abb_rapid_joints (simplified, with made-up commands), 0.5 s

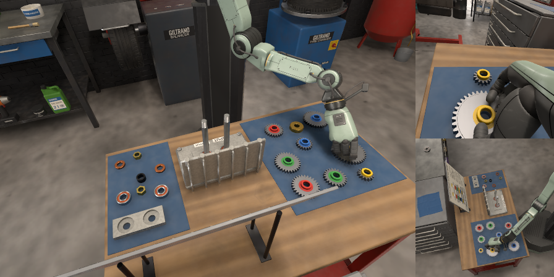R joints -64 19 69 -29 -55 81, 424 571 16, -1 40 -91, 100 1 -1, 25, tips 21 25 130, 22 85 130, 8 52 89, -14 48 79. Torso joints 708. Base. Camera 1082 241 666, -68 -20 -70, -23 97 -6
MoveAbsJ [-64.0,19.5,68.5,-28.5,-54.5,81.4], v10, fine, tool0;
g_MoveTo 24.8;
Set_thumb [21.2,24.6,129.7];
Set_index [22.4,85.1,130.2];
Set_middle [8.0,52.1,89.2];
Set_ring [-13.6,48.3,79.0];
Set_torso [708.2];
Set_base [0.0,0.0,0.0];

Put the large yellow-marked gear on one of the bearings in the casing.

MoveAbsJ [-64.1,19.6,67.3,-28.9,-53.5,82.1], v10, fine, tool0;
g_MoveTo 20.4;
Set_thumb [22.3,29.9,128.2];
Set_index [22.4,82.9,130.1];
Set_middle [8.0,53.0,89.6];
Set_ring [-13.6,48.3,80.4];
